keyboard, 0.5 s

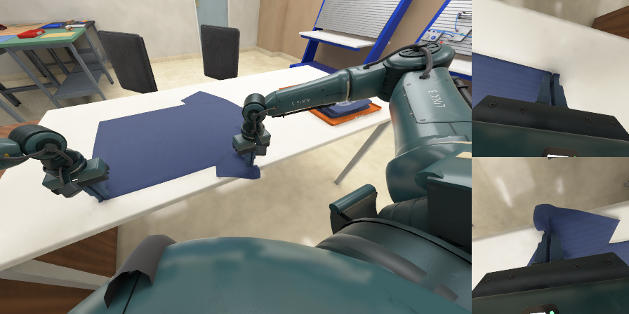R 48 418 376, -1 100 0, -91 -1 -42, 5. L -399 417 244, -1 100 1, -90 0 -43, 5. Base. Camera 432, 0 72 69, 100 0 0

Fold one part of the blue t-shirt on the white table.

R> d6 r9 s11 k2 l1 x5 L> d5 r9 s12 k2 l1
